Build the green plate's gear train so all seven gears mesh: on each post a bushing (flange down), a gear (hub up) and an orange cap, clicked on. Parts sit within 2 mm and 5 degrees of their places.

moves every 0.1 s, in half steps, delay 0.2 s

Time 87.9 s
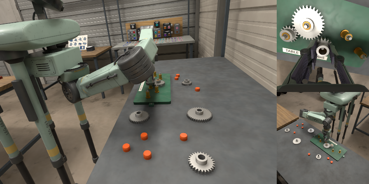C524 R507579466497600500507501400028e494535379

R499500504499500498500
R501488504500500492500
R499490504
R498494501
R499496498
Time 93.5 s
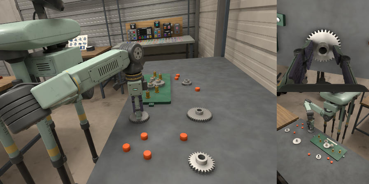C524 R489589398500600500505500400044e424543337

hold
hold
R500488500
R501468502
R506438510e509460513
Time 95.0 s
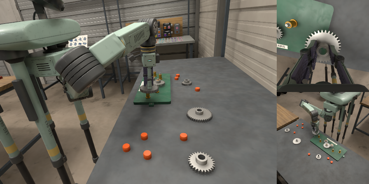C524 R506571433493600502507502400028e466527355

R539504582501500502500e582518561
R528510556e561528540
R516518532502500501500e533520522
R507520512e511510505
R501518502
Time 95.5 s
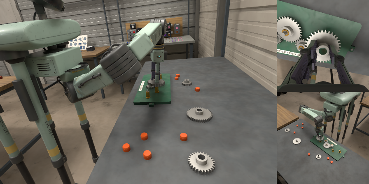C524 R515574451490599503507503400028e484530369

R501514498
R500512500500502500500
R498506499498514499500
R496502501498528501500
R496502501498532501500
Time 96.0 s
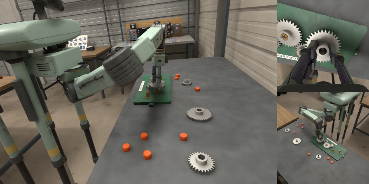C524 R515578451491600503503503400028e484531368

R498500501498534501500e498498499
R498500501496534499500e505510497
R496504501495530496500
R496512501496520493500
R496516501498508493500
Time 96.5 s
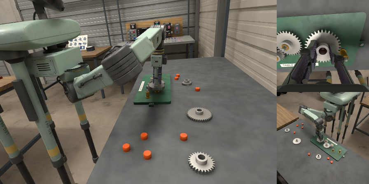C524 R515579452493600502472500404028e484530368

hold
R498504501500498500500
hold
hold
R498506499501500498500e505514497
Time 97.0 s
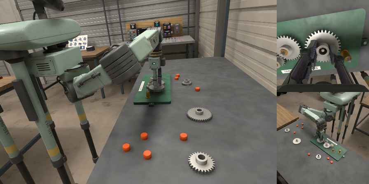C524 R514581452497600501469500405028e483529368

R498512499499500496500e509524496
R500516500499498496500e511526497
R500516500499500498500e511522499
R500512500e508516500
R500506500e504508501
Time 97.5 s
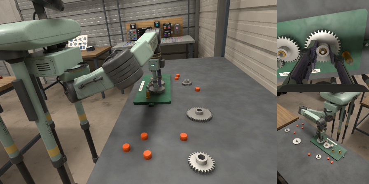C524 R514584452500600500469500405028e485534367

R500506500e500502500
hold
hold
R500504500500500500510
hold
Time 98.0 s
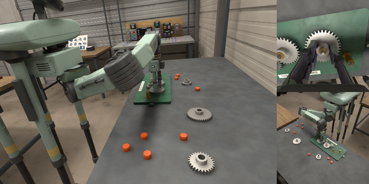C524 R514585452500600500469500405028e485535367

hold
hold
R500502500500500500508
R500486500
R500466494
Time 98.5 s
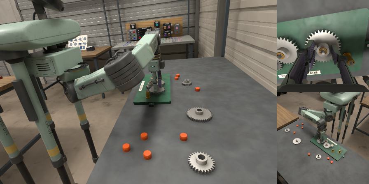C524 R514585452500600500469500405041e485535367

R504452470
R511454441
R515468413
R518488395
R517498388
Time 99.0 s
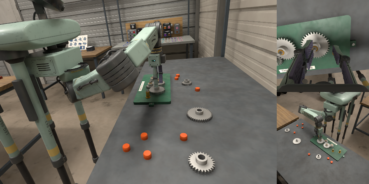C524 R516575440500600500469501405047e478534360

R517500390e431508449
R518502387e423490457
R519500389e433500464
R519500391e439498472
R517500390e440488479
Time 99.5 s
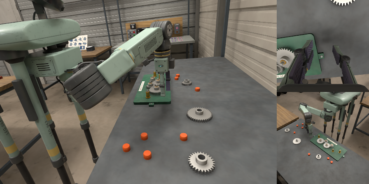C524 R521574410500600501469501405047e460537347

R517500390e449498481
R517500388e461512483
R519502389e463498490
R519500389e466482496
R517498388e476494495
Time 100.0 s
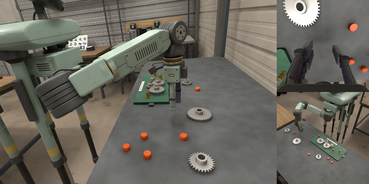C524 R525575379500600501469501405047e446537342

R519500389e489506495
R519502391
R519504391
R518514395
R517524405
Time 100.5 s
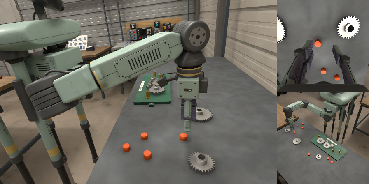C524 R530575349500600501469501405047e443538341

R513532433
R508532465
R506522487
hold
hold
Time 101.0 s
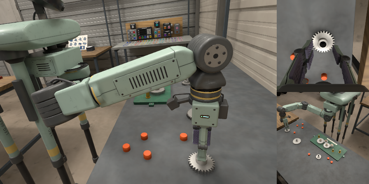C524 R532582333500600501469501405047e445543340

hold
R499512502
R499526502
R499534502
R500532500500500500472
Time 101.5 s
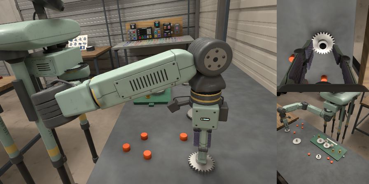C524 R532585333500600500469500405047e444544339

R500524500
R500510500
R500502500
hold
hold
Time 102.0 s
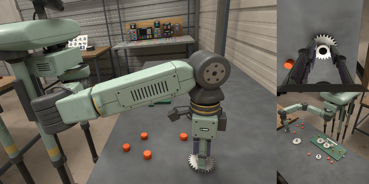C524 R532589333500600500469500405029e444547339

R500484500
R499464502
R496436513
R491420531499500502500
R484428558
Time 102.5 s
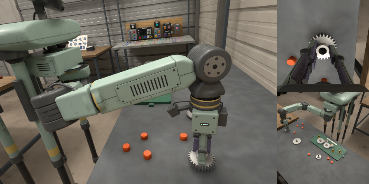C524 R532582334500600500469500405028e444543340

R477452581499500504500
R473476594
R470490599501502502500
R470498599503502505500
R470500604503502505500e498484506
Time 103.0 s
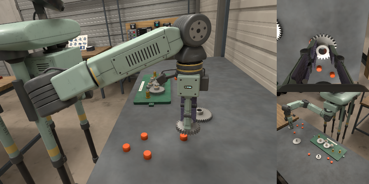C524 R526571356498600499468498405028e442536341

R470500604501502504500e502480509
R468498603e507480510
R471498602501502502500e514482510
R471498602501502504500e521480514
R470500604501502504500e524478517
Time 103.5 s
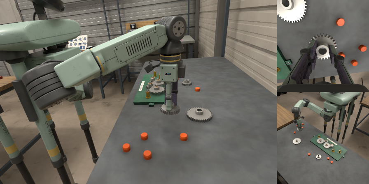C524 R518571384495600499467497406028e443531344

R470500606e529476521
R470498604501502502500e533474524
R470498604503502505500e548490522
R470498604e560504521
R471500602e561500528
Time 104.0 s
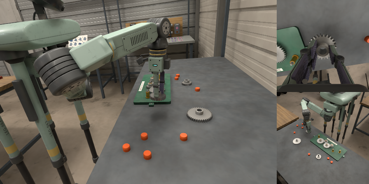C524 R510571412492600499466496406028e452525349

R471502600501502502500e570508532
R474502592e565504535
R483510568e546502528
R488518540e533512516
R495520517e520520502
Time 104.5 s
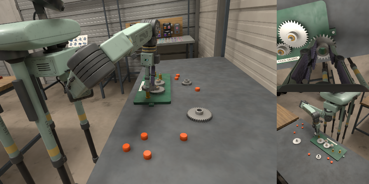C524 R503572436490600499465496406028e468525357

R498520506e509514498
R500516500
R501512498500498500500
R501506498502486501500
R498502499502472501500
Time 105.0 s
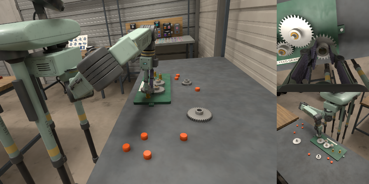C524 R502577438490600500465496406028e471529357

R496502501504466501500
R496502501504464499500
R496506499503466497500
R498508499504468495500
R498512499502480494500
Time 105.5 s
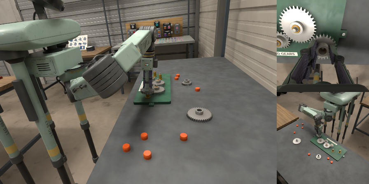C524 R502578438491600500494499400028e474535356

R496516501500492494500
hold
R498504499
R498502499502502501500
hold
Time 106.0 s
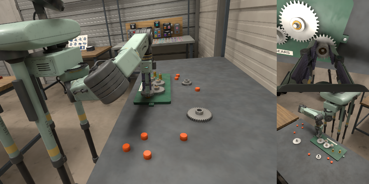C524 R501581438496600499504500400028e474538355

hold
R500504500499500498500
R500510500499500496500
R500514500501500496500
R500514500501500496500e495502496
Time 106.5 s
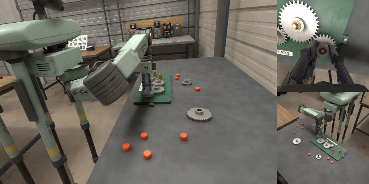C524 R501582438498600500503500400028e473538354

R500512500e496498499
R500510500
hold
hold
R500504500500500500510
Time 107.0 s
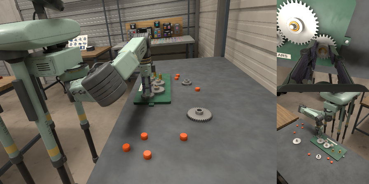C524 R501585438500600500503500400028e472539354

hold
hold
hold
hold
hold
R500494500500500500509
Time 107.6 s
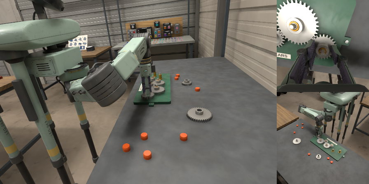C524 R501585438500600500503500400038e472539354

R500478500
R511460491
R530450473
R551460452
R568480438e483506487
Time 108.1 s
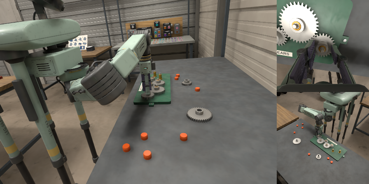C524 R503579437500600500503500400039e471537354

R579494429e472486488
R580500425e477486491
R580500425e493500496
R582500424
R582500426
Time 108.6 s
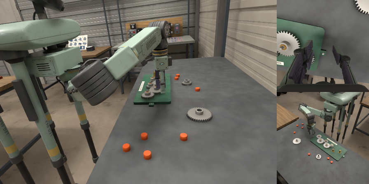C524 R522574419499600501503501400047e467537351

R579502427
R579510427
R576522432
R559530446
R538532467
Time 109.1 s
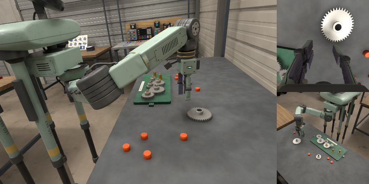C524 R543576398499600501503501400047e471541352

R518526487
R507512496
hold
R500500500
hold
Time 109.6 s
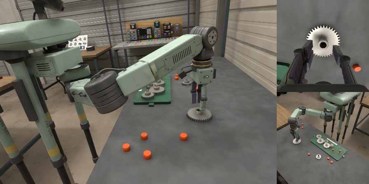C524 R551581392500600500503500400047e473543352

R500508500
R500520500
R500532500
R500536500
R500530500500500500472
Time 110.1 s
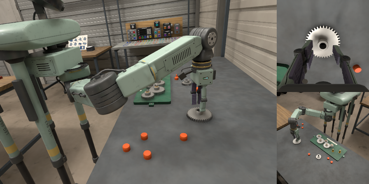C524 R551584392500600500503500400047e472545352

R500518500
hold
hold
R500504500
hold
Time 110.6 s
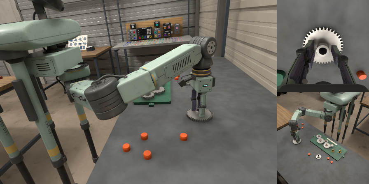C524 R550589392500600500503500400032e472547351

hold
R500486500
R499466502
R496432513
R491408531499498498500
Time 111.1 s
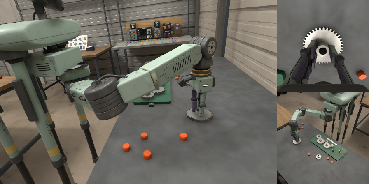C524 R551588392500600500503500400029e472546351

R485418560
R478448583499498498500
R476474599
R474488605501498498500
R472496606501498498500
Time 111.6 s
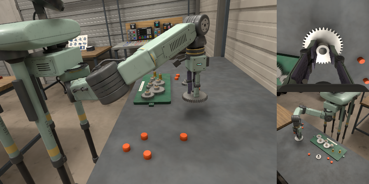C524 R547571406502600499504499400028e476537358

R472496606499498496500
R472496604499498496500
R472496606501496498500
R474496605501496498500
R474496607e534476557
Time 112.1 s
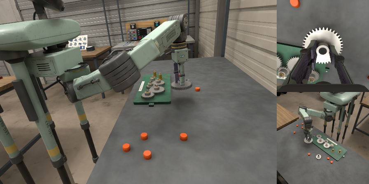C524 R540571435505600498506498400028e485532368

R473496602499498496500
R472496606
R474496605499498496500
R474496607
R472494604501498498500e537502581
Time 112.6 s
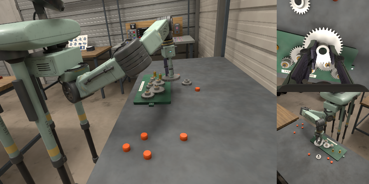C524 R533571464507600497508497400028e495527386

R472494604501496498500e540516586
R473500601
R475502595501498498500
R482508570
R492516537
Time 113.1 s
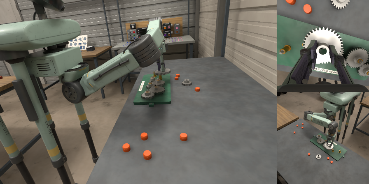C524 R526571492508600497511496401028e503528410

R496520513
R497518503
R500514500
R501510498501504498500
R502504499502514499500
